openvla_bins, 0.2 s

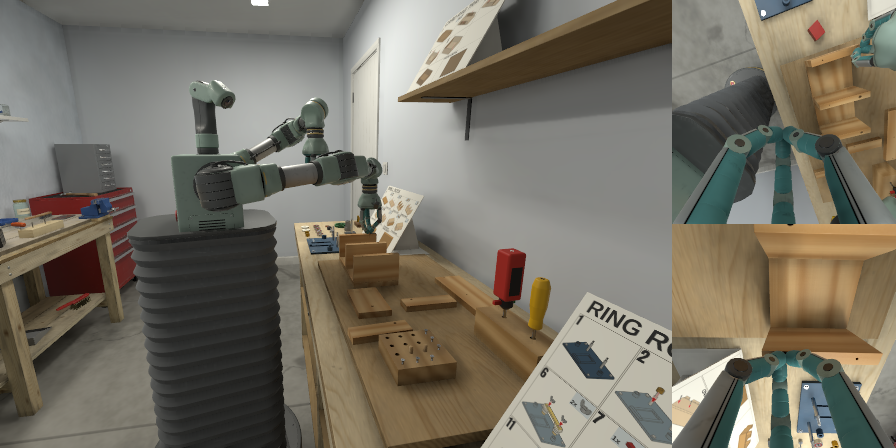R 134 23 1301, 2 97 23, -94 -6 33, 0, tips 0 -6 146, 7 6 147, -8 -2 146. L -71 -155 1173, 1 97 22, 93 -9 36, 0, tips 0 7 147, 7 -5 147, -6 -5 147. Base. Camera 462, -1 -97 -22

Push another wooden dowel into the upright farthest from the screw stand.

128 117 127 128 128 128 6 128 128 128 127 127 128 129 128 127 128 128 128 128 128 128 0 128 128 128 128 128 128 128 128 128 128 128 128
